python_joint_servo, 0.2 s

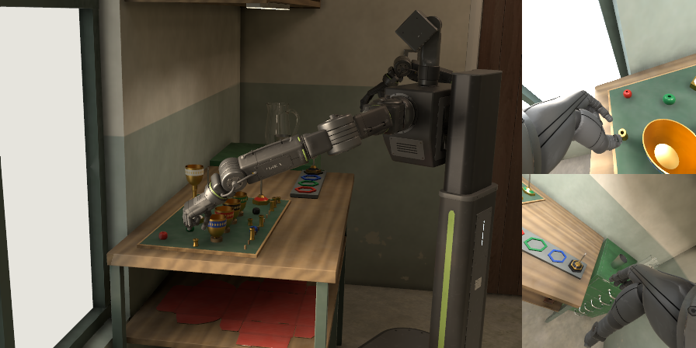R joints 140 88 -121 122 -91 70 -159, 441 -338 1030, 0 0 -100, 97 26 0, 81, tips 13 -10 103, 18 89 104, 3 90 105, -11 90 102, -24 88 86. L joints 90 103 -114 64 128 -32 -7, 336 733 830, 24 -25 -94, -71 -71 1, 14, tips 12 -21 104, 13 -58 105, 5 -37 62, -8 -34 56, -18 -33 50. Torso joints 647. Base. Camera -925 1950 1394, 63 -74 -23, -76 -65 1
right.servo_j([2.442, 1.531, -2.109, 2.132, -1.588, 1.226, -2.773])
right.gripper.move(0.081)
right.move_thumb(0.013, -0.010, 0.103)
right.move_index(0.018, 0.089, 0.104)
right.move_middle(0.003, 0.090, 0.105)
right.move_ring(-0.011, 0.090, 0.102)
right.move_little(-0.024, 0.088, 0.086)
left.servo_j([1.574, 1.792, -1.996, 1.112, 2.233, -0.559, -0.129])
left.gripper.move(0.014)
left.move_thumb(0.012, -0.021, 0.104)
left.move_index(0.013, -0.058, 0.105)
left.move_middle(0.005, -0.037, 0.062)
left.move_ring(-0.008, -0.034, 0.056)
left.move_little(-0.018, -0.033, 0.050)
torso.move(0.647)
base.move(0.000, 0.000, 0.000)

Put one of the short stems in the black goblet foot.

left.servo_j([1.633, 1.749, -2.129, 1.034, 2.376, -0.530, -0.252])
left.move_index(0.012, -0.058, 0.105)
left.move_ring(-0.009, -0.034, 0.055)
